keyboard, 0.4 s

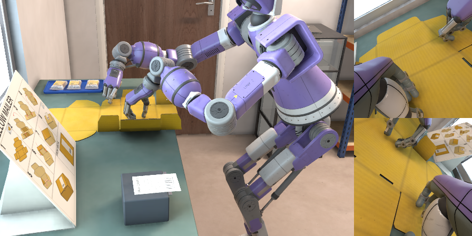R -253 661 1500, -22 97 -8, -6 -9 -99, 30, tips 15 15 107, 16 77 107, 6 44 75, -10 40 66. L -128 640 1344, 8 98 17, 98 -11 14, 21, tips 15 -29 125, 21 -64 125, 5 -65 125, -13 -65 122. Base. Camera 1480, 1 44 90, 100 -2 0

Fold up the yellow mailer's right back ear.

R> r9 s5 k1 x13 thumb 0 1 0 L> z10 middle -1 1 0 ring 1 1 0
